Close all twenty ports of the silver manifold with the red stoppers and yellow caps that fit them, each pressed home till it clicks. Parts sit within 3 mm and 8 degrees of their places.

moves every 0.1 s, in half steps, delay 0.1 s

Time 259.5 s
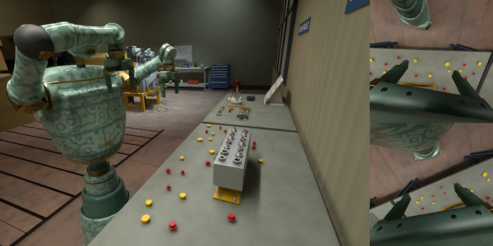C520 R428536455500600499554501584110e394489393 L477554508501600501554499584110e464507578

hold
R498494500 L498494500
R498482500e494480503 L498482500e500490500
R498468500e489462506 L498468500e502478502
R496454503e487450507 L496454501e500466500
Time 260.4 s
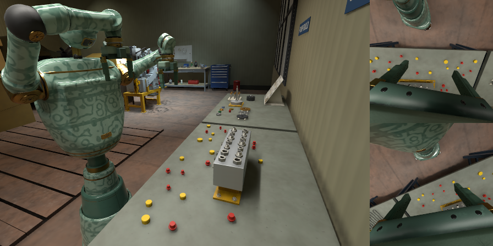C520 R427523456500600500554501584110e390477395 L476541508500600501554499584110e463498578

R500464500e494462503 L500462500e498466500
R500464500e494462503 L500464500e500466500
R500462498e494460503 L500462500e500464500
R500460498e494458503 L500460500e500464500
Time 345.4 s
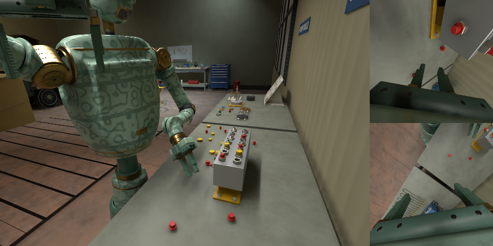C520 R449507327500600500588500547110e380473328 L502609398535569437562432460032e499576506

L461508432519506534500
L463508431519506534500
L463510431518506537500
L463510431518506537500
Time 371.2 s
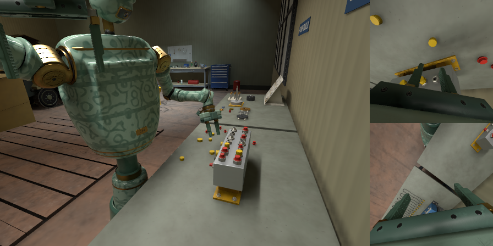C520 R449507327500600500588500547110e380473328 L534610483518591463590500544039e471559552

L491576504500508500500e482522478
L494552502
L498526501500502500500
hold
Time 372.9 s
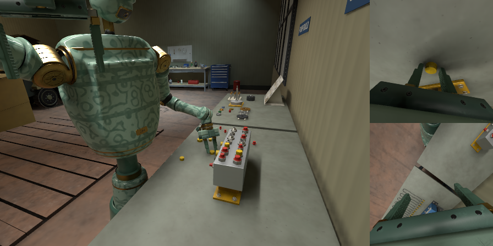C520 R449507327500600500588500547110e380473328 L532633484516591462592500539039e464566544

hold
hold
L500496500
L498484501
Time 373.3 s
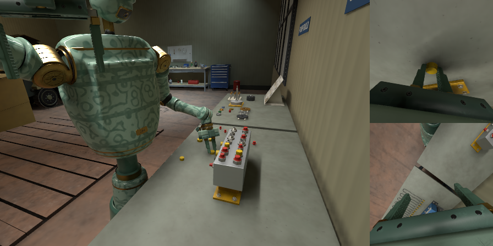C520 R449507327500600500588500547110e380473328 L532633484516591462592500540027e464567544

L498466501500502500500e501492510
L501442498500504500500e509484518
L503424495500506500500e522474527
L506408490500508500500e536466534
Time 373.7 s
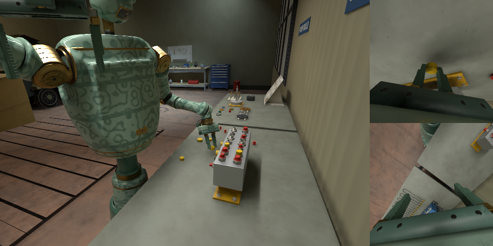C520 R449507327500600500588500547110e380473328 L532624484516591462592500538027e465565546

L507398486500510500500e548462535
L511394479501510502500e564460531
L515396471501510502500e576458523
L520404459498510501500
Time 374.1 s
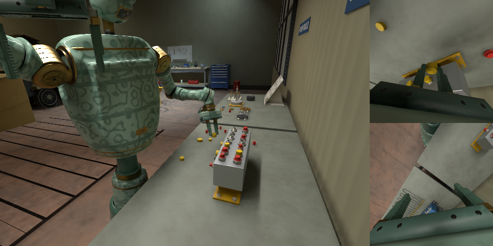C520 R449507327500600500588500547110e380473328 L534603480513591462595500533027e474557553

L527410447498510501500
L534424433498510501500
L541438421499510502500e618464463
L546452415500510500500e608482440
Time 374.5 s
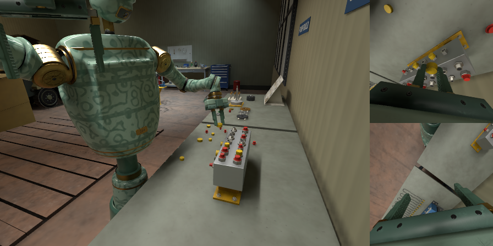C520 R449507327500600500588500547110e380473328 L540586468511591461597500526027e496547553

L551462410500510500500e592504426
L550476408498510501500e573524408
L550488406496508499500e556534400
L547502411498508499500e542536400
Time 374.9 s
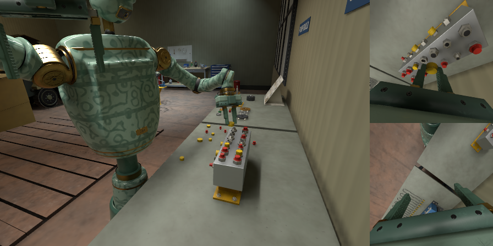C520 R449507327500600500588500547110e380473328 L550579450507592461598501520027e516547538

L541514421499508498500
L528526441499506498500
L514530465498504499500
L504520484
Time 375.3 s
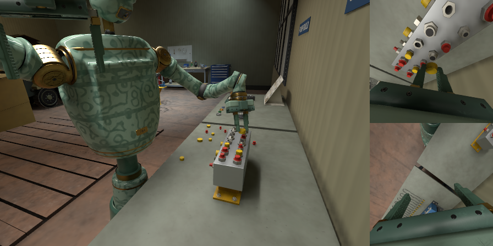C520 R449507327500600500588500547110e380473328 L558583436506592460599500515027e522553520

L501508496
hold
hold
L500502500
L499518502
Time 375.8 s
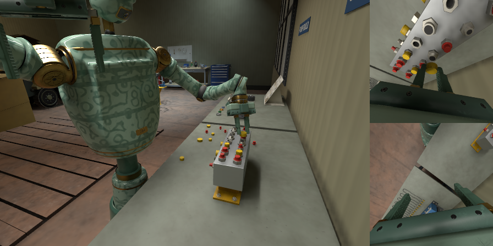C520 R449507327500600500588500547110e380473328 L558585435506591459599500514027e522555518

L497534503
L497542503
L500538500
L500534500
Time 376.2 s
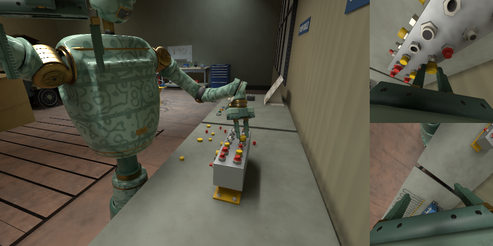C520 R449507327500600500588500547110e380473328 L558591435506591459599500514027e519557518

L500528500
L501522502
L501524502
L501526502
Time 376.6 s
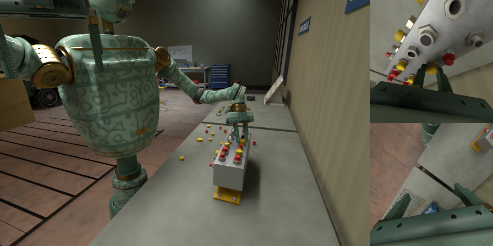C520 R448507327500600500588500547110e380473328 L558594435506591458599500514027e518559518

hold
L501528502
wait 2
L502504501502500501500
L501504502505500503500
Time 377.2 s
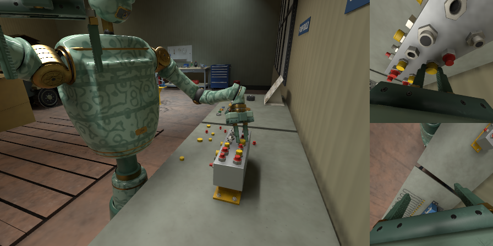C520 R448507327500600500588500547110e380473327 L558594435507590457599499514027e517559518

hold
L501502502502500501510
L501500502
hold
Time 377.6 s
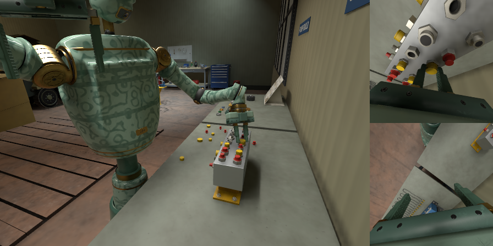C520 R449507327500600500588500547110e380473328 L558594435506591459599500514031e518559518

L501496502502500499500
L500494500
L498484501
L498474501500500500488
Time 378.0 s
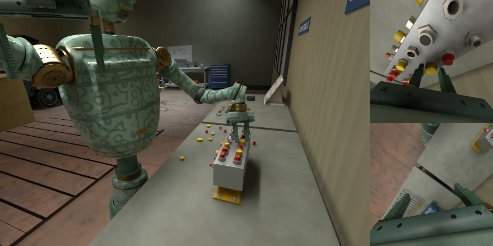C520 R449507327500600500588500547110e380473328 L558594435506591460599500514037e518558518

L500456500
L500442500
L500436500
L499436498e524474496
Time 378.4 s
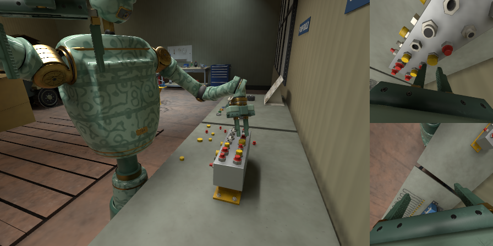C520 R449507327500600500588500547110e380473328 L558585435506591460599500514025e522554519

L501446498e519478495
L499462498e514482496
L500480500e508490498
hold
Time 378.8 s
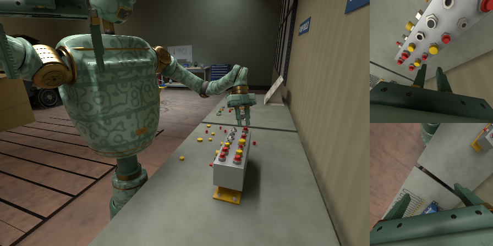C520 R449507327500600500588500547110e380473328 L558574435506591460599500515025e526549518

hold
hold
B500502501
B499508505
B497516511
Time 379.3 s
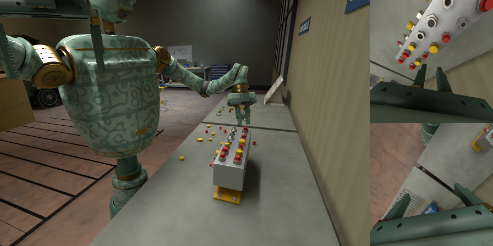C520 R449507327500600500588500547110e380473328 L558574435506591460599500515025e526549518

L502500506 B496524517
B495532522
B494538526
B492543530
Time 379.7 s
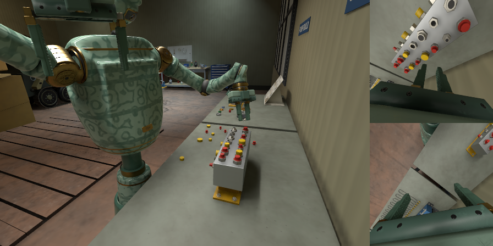C520 R459507337500600500586500551110e390473334 L563574450508591460598500519025e527549531

B491546532
B491548533
B492548533
B492547533
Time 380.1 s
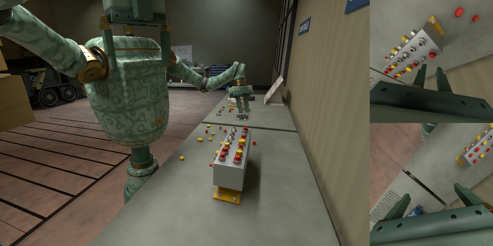C520 R478507359500600500581500559110e409473350 L571574480511591461596500528025e528549558

B492544531
B493539527
B495533522
B496525517
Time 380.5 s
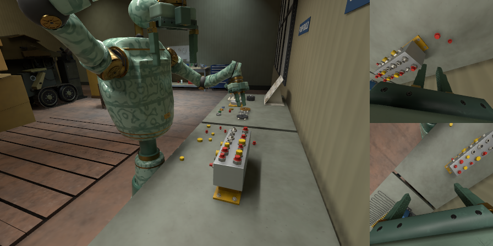C520 R494507381500600500575500566110e427473366 L576574511515591462593500536025e526549584

B497517511
B499508506
hold
hold
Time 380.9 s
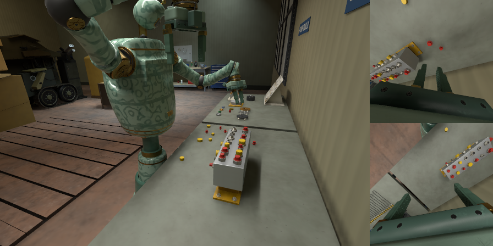C520 R500507391500600500573500569110e433473373 L578574523516591462592500540025e525549595

hold
hold
hold
hold
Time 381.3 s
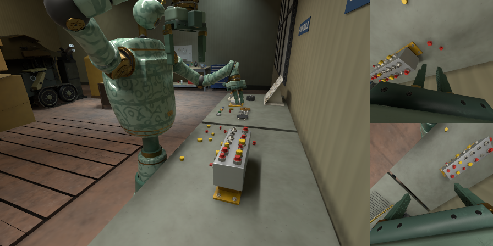C520 R500507390500600500572500569110e433473373 L577574523516591463592500540025e525549595

hold
L494494514502500500500
L488492532504500502500
L480514554506500502500
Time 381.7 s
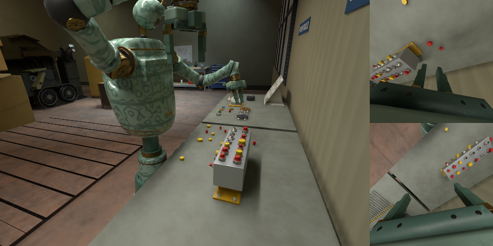C520 R500507390500600500573500569110e433473373 L577573524516592463592500540025e524548596

L475546568508500504500
L475570572508500504500
L477584568508500504500e446516536
L478594560510500504500e450524522
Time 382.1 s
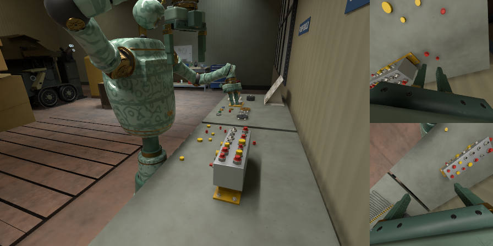C520 R500507390500600500573500569110e433473373 L573581537514594468592500540025e517547605

L480596554510500504500e456524512
L482598550510500504500
L482598548510500504500
L484592544510500502500
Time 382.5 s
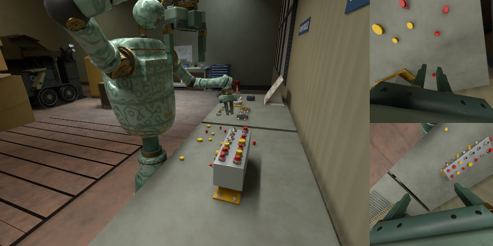C520 R500507390500600500573500569110e433473373 L568601549511596474592500539025e507552609

L488582538508500502500
L492566526506500502500
L494548514506500502500
L496526506
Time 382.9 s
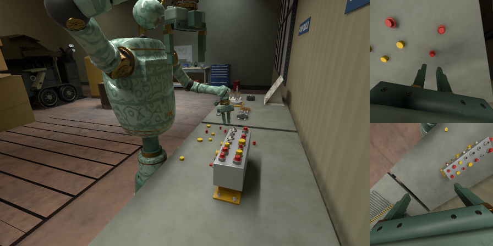C520 R500507390500600500573500569110e433473373 L566619556508597479592500539025e502556608

hold
hold
hold
hold
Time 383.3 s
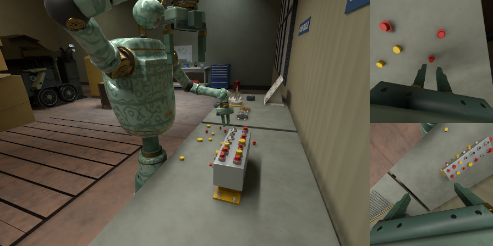C520 R500507390500600500573500569110e433473373 L565623557508598481592500539025e501557607

L498516502e492512492
L494532502
L494536502
L498530502
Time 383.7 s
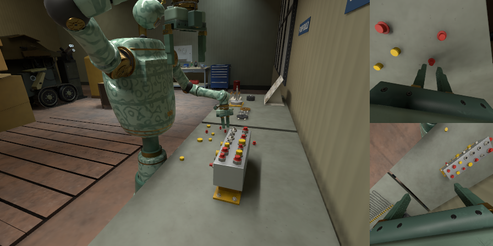C520 R500507390500600500573500569110e433473373 L564627557508598481592500539025e500559606

L500522500
L500514500
L500506500500498500500
L500502500
